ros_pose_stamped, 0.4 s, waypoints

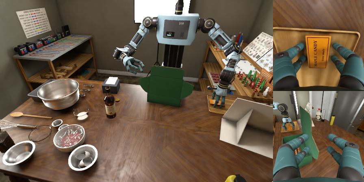R 560 -186 1144, 46 85 -25, 89 -45 10, 46, tips 19 -31 131, 19 31 131, -19 31 131, -19 -31 131. L 462 369 908, 0 0 -100, -100 -3 0, 68, tips 19 42 131, 19 -42 131, -19 -42 131, -19 42 131. Base. Camera 1423 59 1581, -79 -24 -56, -29 96 -1
right_pose: {position: {x: 0.5595, y: -0.1859, z: 1.1444}, orientation: {x: -0.656, y: -0.439, z: -0.543, w: 0.286}}
right_gripper: {position: 0.0459}
right_thumb: {thumb_x: 0.0187, thumb_y: -0.0311, thumb_z: 0.1307}
right_index: {index_x: 0.0186, index_y: 0.0311, index_z: 0.1312}
right_middle: {middle_x: -0.0186, middle_y: 0.0310, middle_z: 0.1307}
right_ring: {ring_x: -0.0186, ring_y: -0.0308, ring_z: 0.1311}
left_pose: {position: {x: 0.4617, y: 0.3690, z: 0.9079}, orientation: {x: -0.716, y: 0.698, z: 0.001, w: 0.001}}
left_gripper: {position: 0.0678}
left_thumb: {thumb_x: 0.0191, thumb_y: 0.0419, thumb_z: 0.1307}
left_index: {index_x: 0.0186, index_y: -0.0422, index_z: 0.1309}
left_middle: {middle_x: -0.0186, middle_y: -0.0419, middle_z: 0.1309}
left_ring: {ring_x: -0.0186, ring_y: 0.0421, ring_z: 0.1309}
base: {forward: 0.0000, left: 0.0000, turn_left: 0.000}

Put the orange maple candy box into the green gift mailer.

right_pose: {position: {x: 0.5598, y: -0.1863, z: 1.1442}, orientation: {x: -0.659, y: -0.437, z: -0.542, w: 0.286}}
right_gripper: {position: 0.0455}
right_thumb: {thumb_x: 0.0187, thumb_y: -0.0312, thumb_z: 0.1307}
right_middle: {middle_x: -0.0186, middle_y: 0.0307, middle_z: 0.1304}
right_ring: {ring_x: -0.0186, ring_y: -0.0309, ring_z: 0.1302}
left_pose: {position: {x: 0.4620, y: 0.3690, z: 0.9074}, orientation: {x: -0.716, y: 0.698, z: 0.001, w: 0.001}}
left_gripper: {position: 0.0425}
left_thumb: {thumb_x: 0.0181, thumb_y: 0.0289, thumb_z: 0.1307}
left_index: {index_x: 0.0186, index_y: -0.0302, index_z: 0.1309}
left_middle: {middle_x: -0.0186, middle_y: -0.0300, middle_z: 0.1309}
left_ring: {ring_x: -0.0186, ring_y: 0.0301, ring_z: 0.1309}
base: {forward: 0.0008, left: 0.0004, turn_left: 0.000}
